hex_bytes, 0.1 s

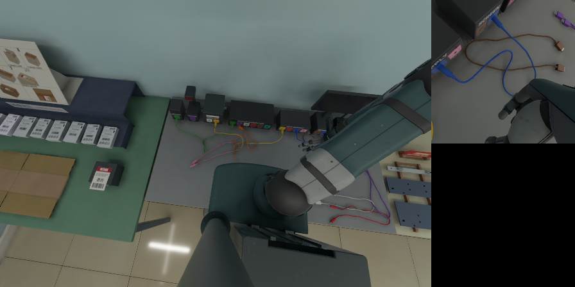R 450 792 283, -68 73 3, 71 68 -20, 19, tips 15 23 124, 15 71 126, 6 43 74. Base. Head 9 69. Camera 903, 0 93 36, 100 0 0

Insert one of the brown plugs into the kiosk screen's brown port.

7E78647B78358B6928CD7800800800800800800800800800800800800800800
